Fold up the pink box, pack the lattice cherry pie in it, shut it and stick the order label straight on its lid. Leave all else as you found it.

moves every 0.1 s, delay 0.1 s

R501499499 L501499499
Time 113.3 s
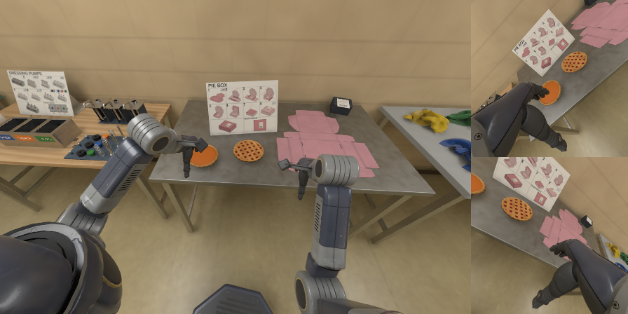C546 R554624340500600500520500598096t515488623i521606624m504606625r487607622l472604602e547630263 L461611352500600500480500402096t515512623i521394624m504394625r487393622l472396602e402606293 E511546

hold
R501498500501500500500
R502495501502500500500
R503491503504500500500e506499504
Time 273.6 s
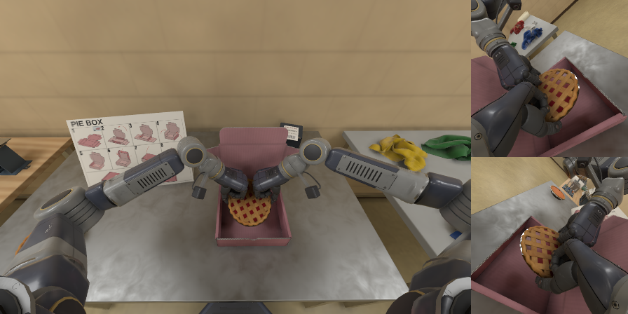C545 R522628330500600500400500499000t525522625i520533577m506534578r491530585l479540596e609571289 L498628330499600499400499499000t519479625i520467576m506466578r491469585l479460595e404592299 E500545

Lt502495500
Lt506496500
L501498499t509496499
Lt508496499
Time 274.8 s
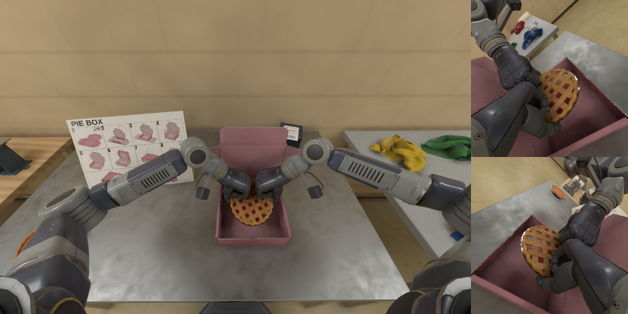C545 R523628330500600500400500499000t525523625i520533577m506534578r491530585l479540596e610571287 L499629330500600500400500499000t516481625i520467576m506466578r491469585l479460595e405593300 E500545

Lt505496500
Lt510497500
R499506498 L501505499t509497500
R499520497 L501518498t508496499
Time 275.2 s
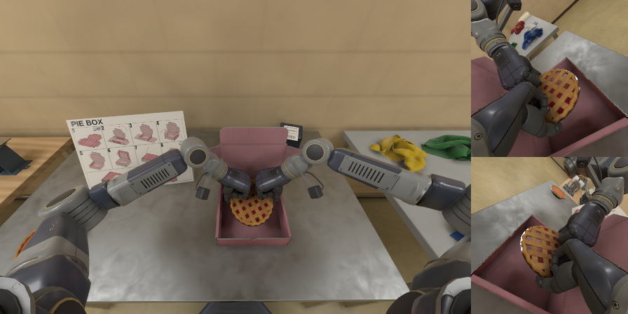C545 R523630330500600500400500499000t525523625i520533577m506534578r491530585l479540596e610572287 L500630330500600500400500499002t522483626i520467576m506466578r491469585l479460595e405594300 E500545

R499529497 L500528497t506496499
R498531498e496515501 L500532498t503496500e501514492
R498527498e496512501 L500527499t498496500e502510495
R498518498e497509501 L500518499t494495500
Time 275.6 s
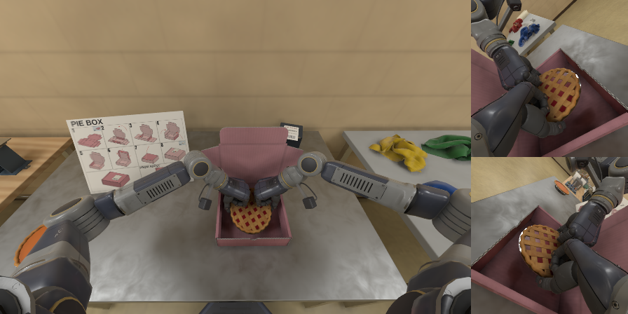C545 R523641330500600500400500499000t525523625i520533577m506534578r491530585l479540596e610577287 L499642329500600500400500499003t527484626i520467576m506466578r491469585l479460595e405598297 E500545

R499512498 L500512499t490494499
R499510499 L501510499t490494499
R500508499 L500508499t492495499
R501505499 L498505499t498495500
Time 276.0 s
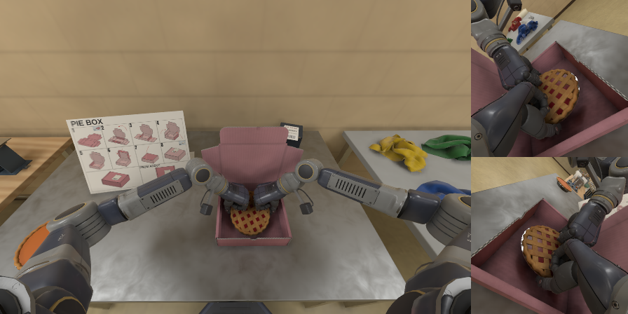C545 R523648329500600500400500499000t525523625i520533577m506534578r491530585l479540596e609582286 L499648329500600500400500499001t514483625i520467576m506466578r491469585l479460595e406602295 E500545

R502503499 L497503499t505497500
Rt498504499 Lt509498500
Rt496503500 Lt509499500
Rt495503500 Lt508498500
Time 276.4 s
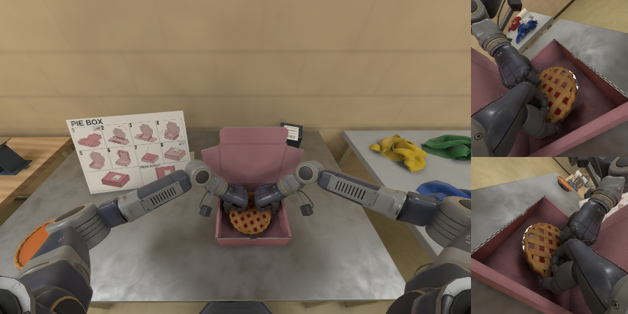C545 R524649330500600500400500499000t524525624i520533577m506534578r491530585l479540596e609582286 L499649329500600500400500499000t519481625i520467576m506466578r491469585l479460595e406602294 E500545

Rt495503499 Lt507498500
Rt496503499
Lt501496500
Lt498516498
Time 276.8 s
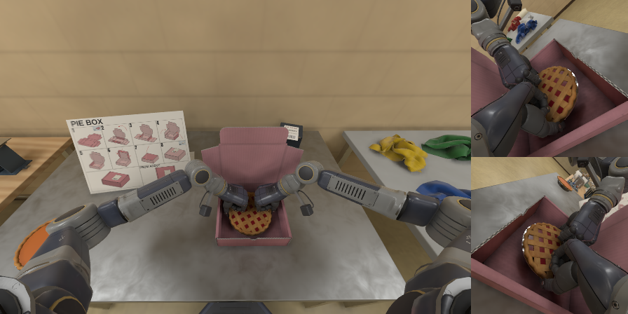C545 R524649330500600500400500499000t518524624i520533577m506534578r491530584l479540595e609582286 L499649329500600500400500499002t526483626i520467576m506466578r491469585l479460595e406602294 E500545

Lt497515498
hold
Rt499502499 Lt498504500
Rt498502499 Lt491502500
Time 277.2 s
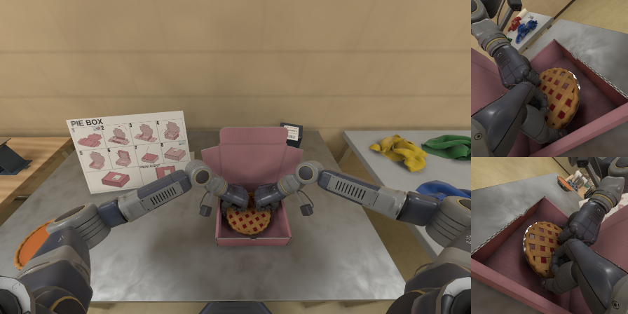C545 R524649330500600500400500499000t517526624i520533577m506534578r491530584l479540596e609582286 L499649329500600500400500499016t523498624i520467576m506466578r491469585l479460595e406602294 E500545

Lt490502500
Rt498502499 Lt489499499
Lt497496500
Lt506494500
